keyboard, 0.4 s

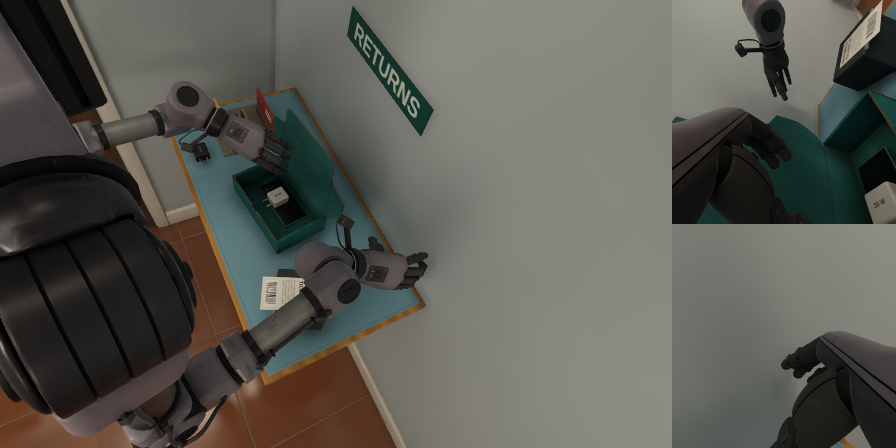R 240 737 371, 42 64 64, 89 -15 -43, 96, tips 15 -12 123, 26 105 124, 5 106 125, -16 106 122, -40 102 103. L -49 747 587, 59 77 22, -68 34 65, 56, tips 15 -11 124, 24 -82 126, 5 -83 126, -14 -83 122, -36 -83 110. Base. Camera 912, 12 86 50, 99 -14 0

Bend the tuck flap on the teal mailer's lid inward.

L> a11 r39 w7 k15 q5 l3
